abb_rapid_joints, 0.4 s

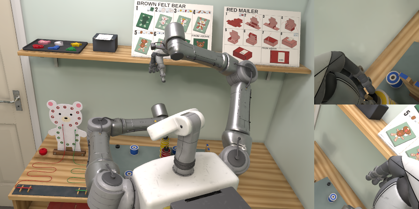R joints 123 59 -62 108 99 -102 78, 532 -92 632, 0 0 -100, 100 0 0, 104, tips 9 -10 133, 25 112 135, 7 113 135, -11 113 131. L joints 88 14 -79 85 57 -59 57, 653 -228 204, 1 -1 -100, -75 66 -2, 9, tips 17 -39 133, 26 -64 134, 7 -64 134, -11 -44 71. Torso joints 705. Base. Camera -502 352 1058, 81 -36 -46, -37 -93 7
T_ROB_R: MoveAbsJ [122.8,59.1,-61.8,108.1,99.4,-102.1,78.2], vmax, fine, tool0;
T_ROB_R: g_MoveTo 103.7;
T_ROB_R: Set_thumb [8.8,-10.0,133.1];
T_ROB_R: Set_index [24.9,112.2,134.9];
T_ROB_R: Set_middle [6.5,112.7,135.3];
T_ROB_R: Set_ring [-11.4,113.1,131.3];
T_ROB_L: MoveAbsJ [88.5,14.4,-79.3,85.1,56.9,-59.0,56.9], vmax, fine, tool0;
T_ROB_L: g_MoveTo 9.3;
T_ROB_L: Set_thumb [16.7,-38.7,133.2];
T_ROB_L: Set_index [25.7,-64.2,134.5];
T_ROB_L: Set_middle [6.7,-64.0,134.1];
T_ROB_L: Set_ring [-10.7,-43.6,70.8];
Set_torso [704.5];
Set_base [0.0,0.0,0.0];

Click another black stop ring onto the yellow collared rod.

T_ROB_R: MoveAbsJ [122.5,59.0,-61.9,107.6,99.1,-101.9,77.7], vmax, fine, tool0;
T_ROB_L: MoveAbsJ [86.9,13.5,-80.2,83.4,55.6,-57.8,56.5], vmax, fine, tool0;
T_ROB_L: g_MoveTo 0.0;
T_ROB_L: Set_thumb [17.1,-46.8,130.6];
T_ROB_L: Set_index [24.4,-60.7,133.6];
T_ROB_L: Set_middle [6.7,-60.2,132.9];
T_ROB_L: Set_ring [-10.6,-43.7,65.1];
